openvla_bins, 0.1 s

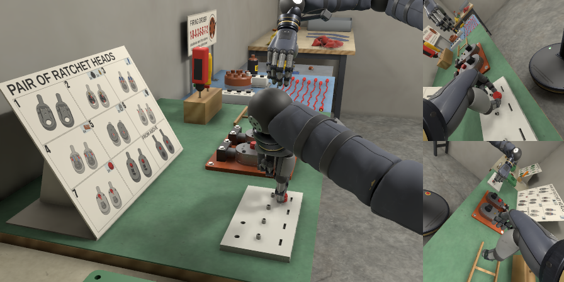R 216 -180 1191, 0 93 37, -33 35 -88, 68, tips 15 5 124, 21 88 126, 4 88 125, -12 88 122, -27 91 109. L 137 99 812, 0 93 36, -29 35 -89, 7, tips 15 -30 124, 16 -60 125, 6 -44 70, -10 -40 61, -21 -39 56. Base. Camera 422, 0 -93 -37

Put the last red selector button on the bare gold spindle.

128 128 128 128 128 128 180 128 128 128 128 128 128 128 128 128 128 128 128 128 128 128 128 117 134 128 125 127 0 128 128 128 128 128 128 128 128 127 128 128 127 128 128 127 128 128 128
